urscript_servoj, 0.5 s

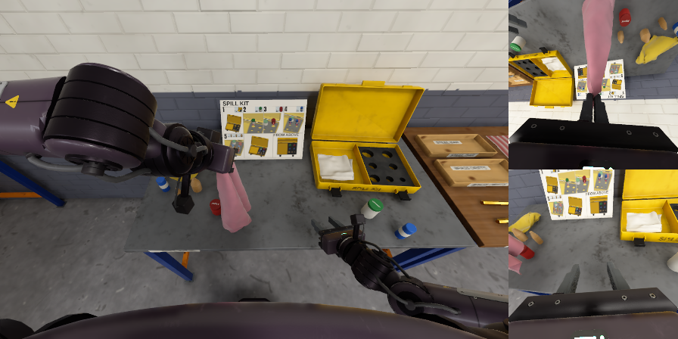R joints 21 79 -89 130 38 -32 57, 389 -222 197, 78 19 -60, 19 -98 -6, 50. L joints 112 44 -88 139 -79 -18 167, 438 68 462, 64 -24 -74, 33 94 -2, 3. Torso joints 943. Base. Head 0 52. Camera 130 -1 798, 62 0 -78, 0 -100 0
servoj([0.3585, 1.3806, -1.5600, 2.2736, 0.6562, -0.5646, 0.9993]) # right
rq_move(138) # right
servoj([1.9548, 0.7734, -1.5367, 2.4337, -1.3737, -0.3167, 2.9153]) # left
rq_move(249) # left
set_torso([0.943])
set_base([0.000, 0.000, 0.0000])
set_head([-0.0003, 0.8990])

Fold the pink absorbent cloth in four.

servoj([0.3580, 1.3825, -1.5605, 2.2754, 0.6576, -0.5634, 0.9986]) # right
servoj([1.8520, 0.7064, -1.4407, 2.4098, -1.4675, -0.3904, 3.0234]) # left
rq_move(243) # left
set_base([0.000, 0.000, -0.0002])
